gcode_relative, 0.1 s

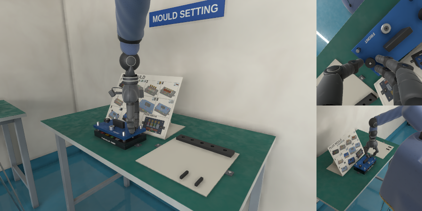R 659 -194 860, 0 1 -100, 49 87 1, 31, tips 0 -27 177, 15 26 178, -15 26 178. Base. Camera 378 -854 1136, 51 82 -26, 85 -53 -1

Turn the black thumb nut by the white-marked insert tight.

G91 G1 X0.0 Y0.0 Z0.0 A0.1 B0.0 C10.6 S31.2
